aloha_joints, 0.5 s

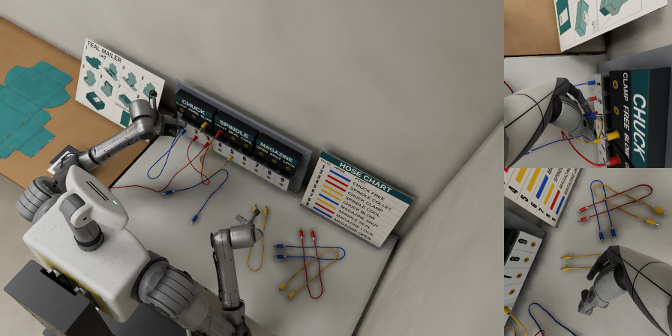R joints 4 29 -20 138 22 -98 141, 514 -220 129, 48 69 -55, 18 -68 -71, 11, tips 16 31 122, 18 70 123, 7 47 80, -11 43 71. L joints 31 31 -19 113 41 -91 161, 698 183 205, 59 -71 -38, 0 -47 88, 1, tips 18 -38 121, 21 -62 123, 7 -48 68, -11 -47 60. Torso joints 774. Base. Camera -206 -545 1715, 50 22 -84, 52 -85 8
[0.544, 0.539, -0.339, 1.975, 0.714, -1.597, 2.815, 0.01, 0.018, -0.038, 0.121, 0.021, -0.062, 0.123, 0.007, -0.048, 0.068, -0.011, -0.047, 0.060, 0.069, 0.511, -0.341, 2.414, 0.382, -1.709, 2.461, 0.11, 0.016, 0.031, 0.122, 0.018, 0.070, 0.123, 0.007, 0.047, 0.080, -0.011, 0.043, 0.071, 0.774, 0.000, 0.000, 0.000]

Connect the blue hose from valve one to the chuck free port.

[0.566, 0.525, -0.350, 1.917, 0.695, -1.571, 2.797, 0.00, 0.019, -0.045, 0.120, 0.020, -0.055, 0.120, 0.007, -0.048, 0.068, -0.011, -0.046, 0.061, 0.069, 0.511, -0.340, 2.415, 0.383, -1.709, 2.461, 0.11, 0.016, 0.031, 0.122, 0.018, 0.070, 0.123, 0.007, 0.047, 0.080, -0.011, 0.044, 0.071, 0.774, 0.000, 0.000, 0.000]
